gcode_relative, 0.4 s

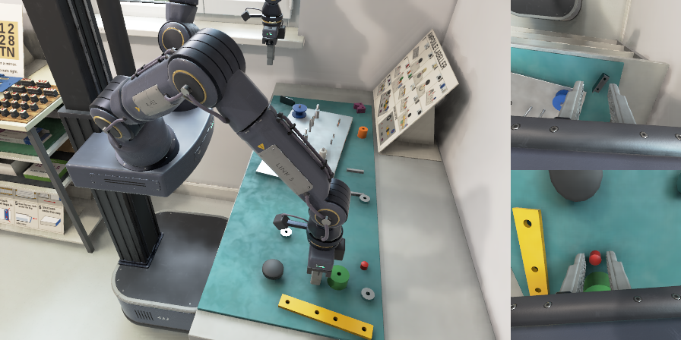R 521 -374 28, 0 1 -100, 4 100 1, 27. L 322 357 190, -1 0 -100, 0 100 0, 32. Base. Camera 461 -833 714, -12 74 -66, 99 16 0

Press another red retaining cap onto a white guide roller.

T1 G91 G1 X0.0 Y0.2 Z-3.6 A0.0 B0.0 C0.0 S0.1
